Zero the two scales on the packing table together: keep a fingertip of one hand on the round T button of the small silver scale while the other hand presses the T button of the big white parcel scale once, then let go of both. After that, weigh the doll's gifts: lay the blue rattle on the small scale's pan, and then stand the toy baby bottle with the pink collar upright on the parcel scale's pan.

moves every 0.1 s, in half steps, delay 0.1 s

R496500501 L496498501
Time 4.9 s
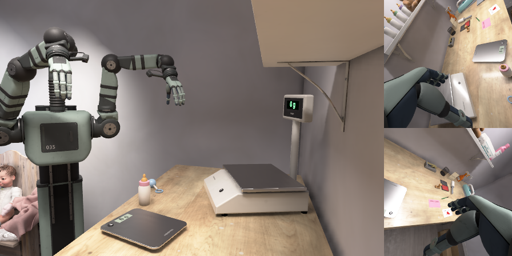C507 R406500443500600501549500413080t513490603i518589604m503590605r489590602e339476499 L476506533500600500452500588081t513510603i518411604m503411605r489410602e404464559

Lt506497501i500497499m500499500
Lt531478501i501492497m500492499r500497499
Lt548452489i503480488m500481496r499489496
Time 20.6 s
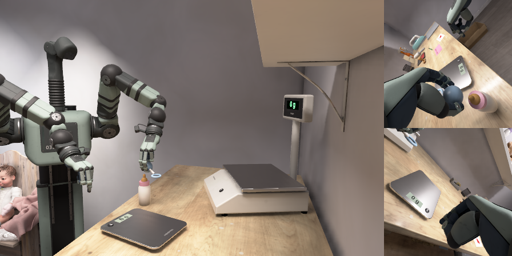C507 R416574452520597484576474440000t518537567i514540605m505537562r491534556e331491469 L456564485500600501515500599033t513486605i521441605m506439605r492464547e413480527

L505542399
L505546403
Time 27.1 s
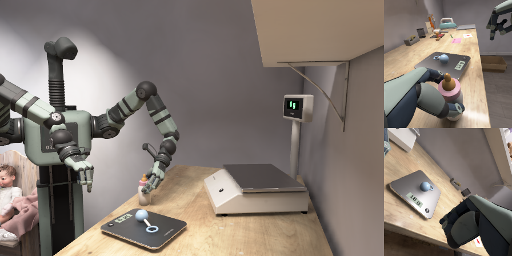C507 R416574452520597484576474440000t518537567i514540605m505537562r491534556e331491469 L453585492440576476463500593040t513487604i520436605m505434605r492466554e446495540

Lt501481496i499509499m500514497r500500498
Lt500485497i500507499m500512498r500500498
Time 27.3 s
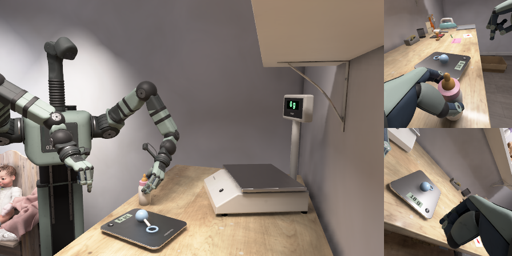C507 R416574452520597484576474440000t518537567i514540605m505537562r491534556e331491469 L453585492440576476463500593039t513486605i519436605m505434605r492466553e446495540

Lr500500498
L500494500r500500498
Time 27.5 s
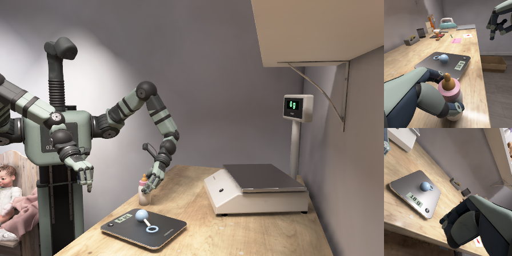C507 R416574452520597484576474440000t518537567i514540605m505537562r491534556e331491469 L453585492440576476463500593039t513487605i520437605m505434606r492466551e446495540

L510472503500494500500t501483497r500500498
L521448504500488500500
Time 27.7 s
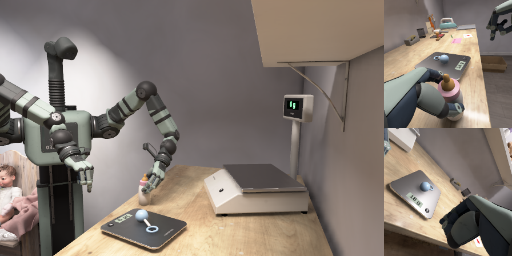C507 R416574452520597484576474440000t518537567i514540605m505537562r491534556e331491469 L453585492440576476462500593039t513487605i520437605m505434606r492466550e446495540

L547446509502478499500r500499498
L570454513501468497500t501481496i499507499m500512497
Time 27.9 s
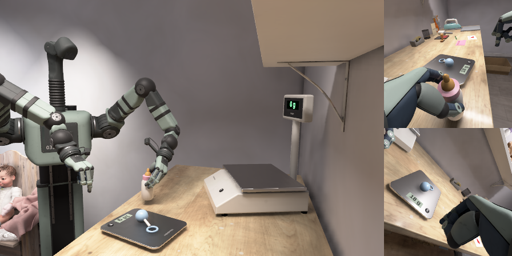C507 R416574452520597484576474440000t518537567i514540605m505537562r491534556e331491469 L457578492442576472457500590039t513487605i520437605m505434606r492466549e444491543

L583462514499464498500t501478495i499508498m500513496
L583466514500464500500t502476494i499509498m500514495r500499499
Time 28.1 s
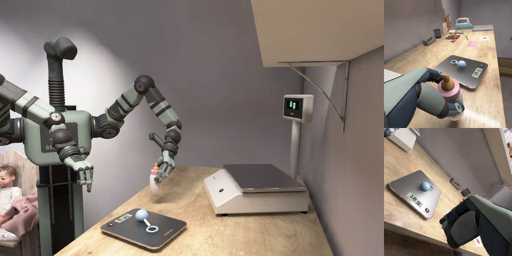C507 R416574452520597484576474440000t518537567i514540605m505537562r491534556e331491469 L466574494446577465446500584038t513487604i520437605m505434606r492465548e443488546

L582470512500464500500m499514496
L582470512499462498500
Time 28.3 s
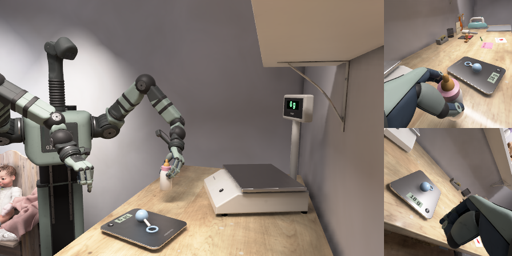C507 R416574452520597484576474440000t518537567i514540605m505537562r491534556e331491469 L476571495451577458435500576038t513487604i520437605m506435605r492464547e444487549

L581470513499462498500
L581470513499464498500
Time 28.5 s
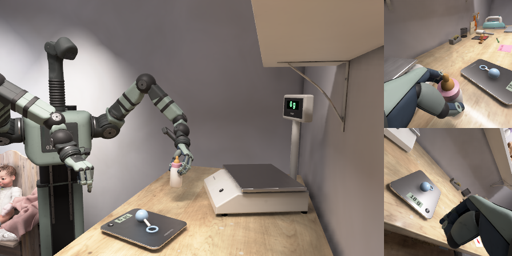C507 R416574452520597484576474440000t518537567i514540605m505537562r491534556e331491469 L485568496458577452425500566038t514486604i520437605m505435605r492464547e444486551

L582472512499464498500
L584474512500464500500
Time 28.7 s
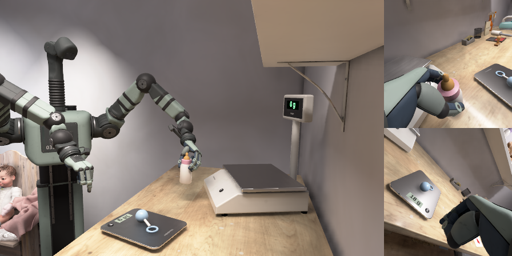C507 R416574452520597484576474440000t518537567i514540605m505537562r491534556e331491469 L495565497465577446416500555038t514486604i520437605m505435605r492464547e444485553

L582474512500464500500
L581474513499464498500e504508488
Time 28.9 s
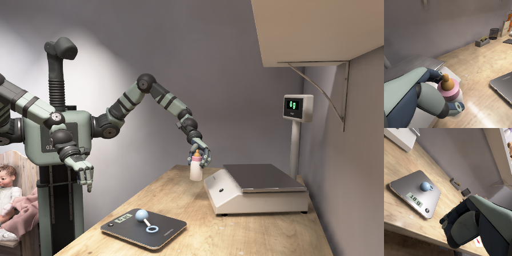C507 R416574452520597484576474440000t518537567i514540605m505537562r491534556e331491469 L505562498472576442410499543038t514486604i520437605m505435605r492464547e444486553

L581474513499464498500t500477495
L582474512501462497500
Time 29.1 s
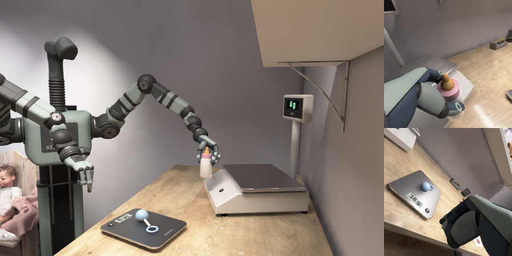C507 R416574452520597484576474440000t518537567i514540605m505537562r491534556e331491469 L514560500480576439405500531038t514486604i520437605m505435605r492464547e445486552

L584476512499462498500
L582478512499464498500
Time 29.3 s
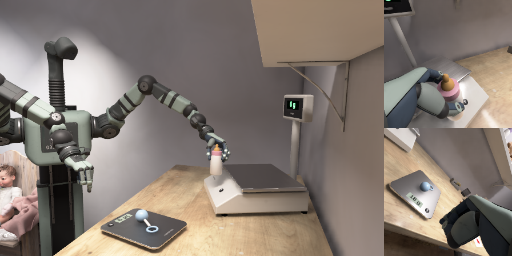C507 R416574452520597484576474440000t518537567i514540605m505537562r491534556e331491469 L524557501489577437401500517038t513487605i520437605m505435605r492464547e445487551

L582480512500464500500
L584480512500464500500
